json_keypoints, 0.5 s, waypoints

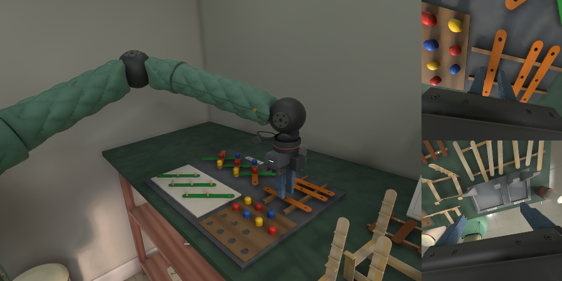R 679 -511 254, 0 0 -100, 0 -100 0, 110. L 783 -30 44, -1 0 -100, 100 6 -1, 25. Base. Camera 309 -446 422, 49 80 -34, 83 -55 -9
{"right": {"points": [679.5, -511.3, 374.1, 679.3, -446.2, 254.2, 679.3, -576.2, 254.0]}, "left": {"points": [783.5, -29.9, 164.0, 805.3, -28.4, 43.9, 760.0, -31.0, 44.2]}, "base": [0.0, 0.0, 0.000]}

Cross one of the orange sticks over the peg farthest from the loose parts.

{"right": {"points": [679.1, -511.2, 374.5, 679.0, -446.0, 254.6, 678.9, -576.0, 254.4]}, "left": {"points": [782.6, -29.6, 150.3, 805.1, -28.8, 30.3, 759.8, -31.3, 30.4]}, "base": [0.1, 0.0, 0.000]}
